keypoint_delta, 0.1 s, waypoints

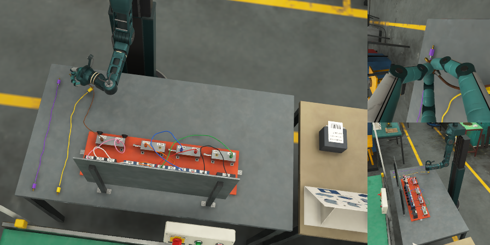R -440 1806 994, -69 63 35, 54 77 -34, 1, tips 0 0 148, 11 6 151, -11 6 151. Base. Camera 1927, 6 92 38, 100 -6 0

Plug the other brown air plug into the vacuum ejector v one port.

R551424434476488467500516457t500510494i469485475m531485476 B499500501
